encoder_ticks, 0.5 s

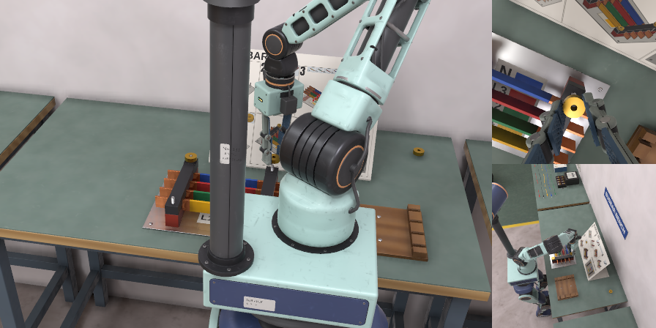R joints 35 42 62 125 -53 47 -158, 403 111 112, -1 1 -100, 64 -77 -1, 27. Torso joints 432. Base. Camera -785 10 860, 83 12 -55, 16 -99 3
2444,2524,2756,3465,1447,2584,250,27,432,0,0,2048

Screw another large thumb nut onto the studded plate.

2437,2531,2751,3467,1436,2577,246,16,432,0,0,2048
